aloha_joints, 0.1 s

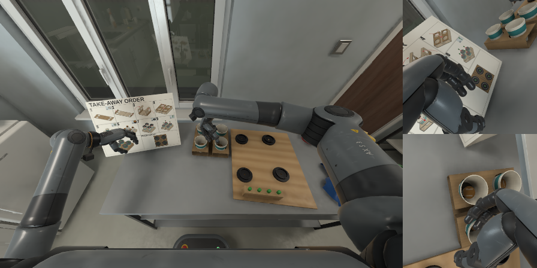R joints 74 38 -74 96 77 -91 35, 525 -56 166, -46 -47 -76, 66 39 -64, 46, tips 17 15 123, 26 78 125, 6 78 125, -13 40 67. L joints -5 37 14 114 72 -72 -32, 508 342 134, 13 -21 -97, -77 60 -23, 44, tips 17 -17 124, 26 -77 124, 6 -77 124, -15 -77 121. Torso joints 741. Base. Head 0 49. Camera 129 1 654, 66 0 -75, 0 -100 0
[-0.089, 0.651, 0.239, 1.993, 1.262, -1.257, -0.562, 0.46, 0.017, -0.017, 0.124, 0.026, -0.077, 0.124, 0.006, -0.077, 0.124, -0.015, -0.077, 0.121, 1.293, 0.670, -1.300, 1.673, 1.348, -1.595, 0.609, 0.48, 0.017, 0.015, 0.123, 0.026, 0.078, 0.125, 0.006, 0.078, 0.125, -0.013, 0.040, 0.067, 0.741, 0.000, 0.000, 0.000, 0.001, 0.849]

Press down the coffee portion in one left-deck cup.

[-0.088, 0.651, 0.240, 1.992, 1.263, -1.257, -0.562, 0.46, 0.017, -0.017, 0.124, 0.027, -0.077, 0.124, 0.006, -0.077, 0.124, -0.015, -0.077, 0.121, 1.294, 0.666, -1.300, 1.667, 1.350, -1.597, 0.607, 0.47, 0.017, 0.016, 0.123, 0.026, 0.078, 0.125, 0.006, 0.078, 0.125, -0.013, 0.040, 0.066, 0.741, 0.000, 0.000, 0.000, -0.001, 0.850]
